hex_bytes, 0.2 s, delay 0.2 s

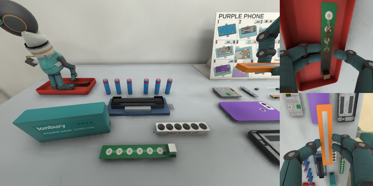R 263 67 176, -1 100 -1, 2 -1 -100, 18, tips 0 -18 145, 12 17 146, -12 17 146. L -303 225 353, -1 96 27, 0 -27 96, 23, tips 0 23 130, 12 -18 131, -12 -17 131. Base. Head 0 38. Camera 238, 0 62 79, 100 0 0

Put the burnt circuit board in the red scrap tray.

800800800800800800F828008008008008008008008008007EB8346FE800800800B2C800800800800805801800805801800800800800800
